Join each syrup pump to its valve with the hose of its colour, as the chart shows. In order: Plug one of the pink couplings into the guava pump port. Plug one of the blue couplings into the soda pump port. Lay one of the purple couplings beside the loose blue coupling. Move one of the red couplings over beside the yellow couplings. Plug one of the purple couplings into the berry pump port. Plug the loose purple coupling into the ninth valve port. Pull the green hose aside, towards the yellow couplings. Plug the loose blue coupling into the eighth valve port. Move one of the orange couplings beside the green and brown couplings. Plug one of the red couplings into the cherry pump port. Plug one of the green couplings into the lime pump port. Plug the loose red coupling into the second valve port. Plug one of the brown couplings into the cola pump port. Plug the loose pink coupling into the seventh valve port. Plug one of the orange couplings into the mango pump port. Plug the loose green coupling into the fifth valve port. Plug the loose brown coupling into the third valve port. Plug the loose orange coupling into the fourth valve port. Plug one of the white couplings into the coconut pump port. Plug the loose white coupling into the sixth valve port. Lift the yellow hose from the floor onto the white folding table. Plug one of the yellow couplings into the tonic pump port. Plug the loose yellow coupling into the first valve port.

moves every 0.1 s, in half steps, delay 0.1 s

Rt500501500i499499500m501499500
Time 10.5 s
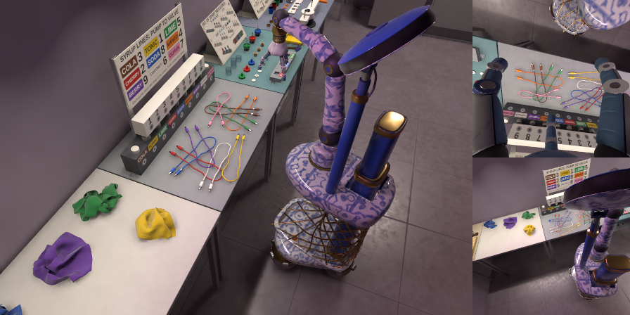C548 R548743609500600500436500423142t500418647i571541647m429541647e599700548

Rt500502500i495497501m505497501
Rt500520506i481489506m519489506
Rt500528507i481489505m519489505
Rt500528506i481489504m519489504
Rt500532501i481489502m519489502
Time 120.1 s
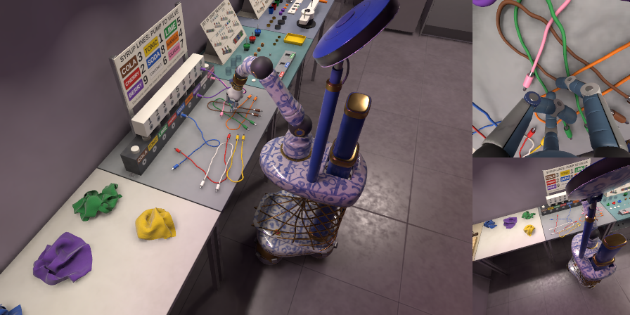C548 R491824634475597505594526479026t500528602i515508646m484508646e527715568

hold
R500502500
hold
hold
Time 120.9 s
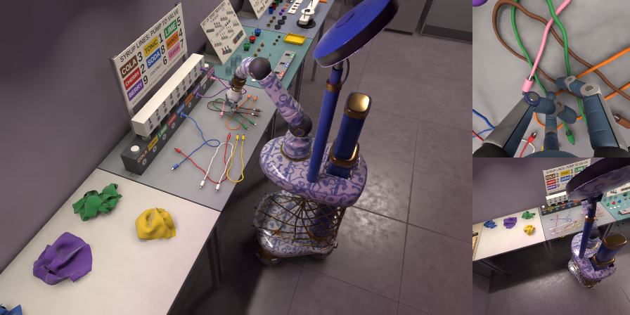C548 R489826635475597506594526477026t500528602i515508646m484508646e525717569

R485518502500510500500
R489520503
R496518502
R499514501
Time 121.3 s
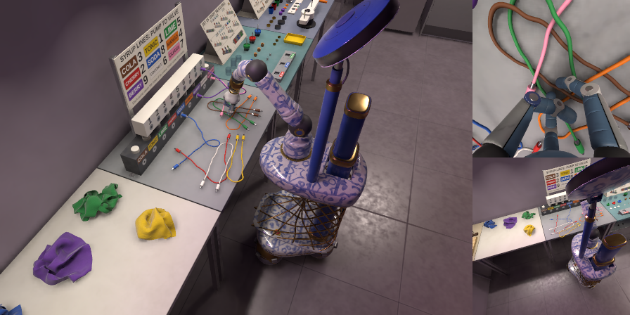C548 R486830636475597507592526472026t500528603i515508646m484508646e522720569

R500512500501502501500
R500510500i500501501m500501501
Ri500502502m500502502
Ri501504503m500504503
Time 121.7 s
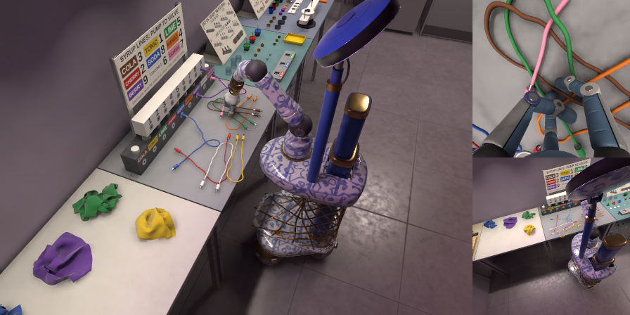C548 R486831636475596508592527471025t500528602i515507645m485507645e521720570

Ri501506504m500506504
Ri502508504m499508504
Ri492500501m509500501
Ri482493491m517493491
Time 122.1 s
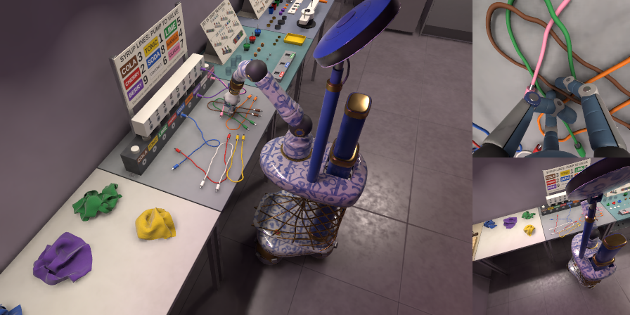C548 R486831636475596508592527471024t500528602i514508648m486508648e522720570

hold
Ri489497493m510497493
Ri491499496m509499496
Rm509499496
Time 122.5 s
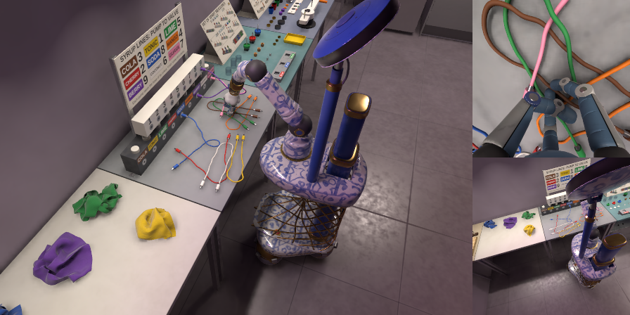C548 R486832636475596508592526471015t500528603i509502644m491502644e521720570

Rt500500498i492499496m508498496
hold
hold
hold
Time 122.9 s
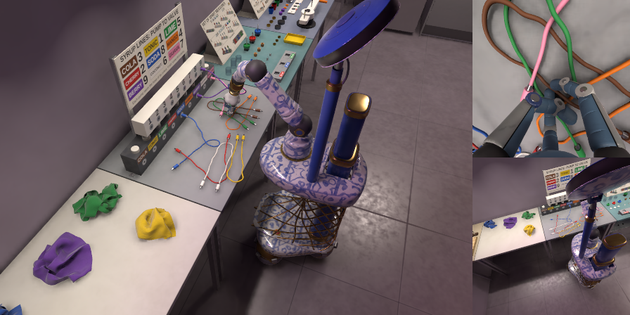C548 R486832636475596508592526471015t500528601i509502644m491502644e521720570

hold
hold
R499498499
R499490499
R497480497t500500502i491499496
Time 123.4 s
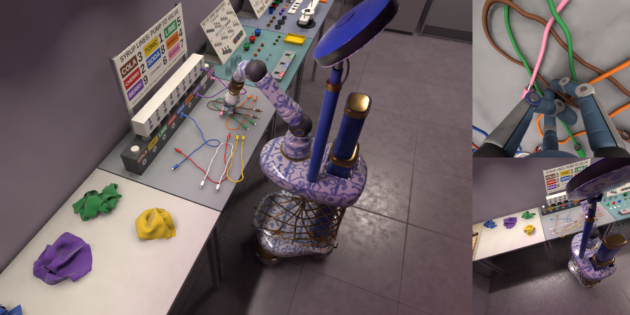C548 R486832635475596508592526471015t500528601i509502644m491502644e521720570

R498468496
R498460496t500500499
R498454493
R497454494
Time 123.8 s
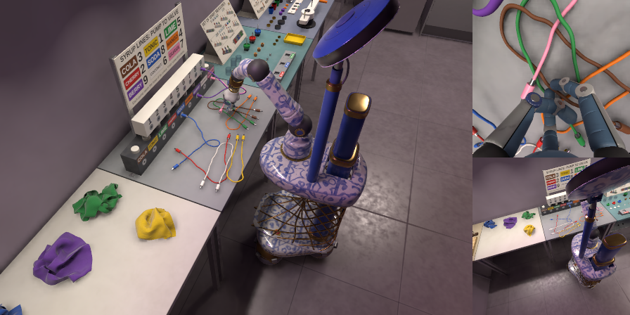C548 R486825635475596508592527471015t500528601i509502644m491502644e524718567

R496454493
R495456490
R494458486t500500501
R486466474t500500502
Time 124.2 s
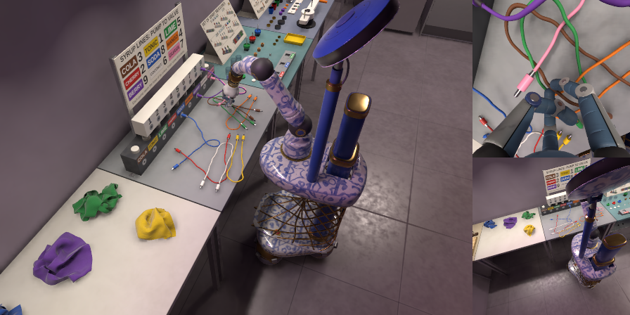C548 R485815633475596508592527471015t500528600i509502644m491502644e528714563

R480476460
R473486444e507492460
R469494433
R463498425t500500499
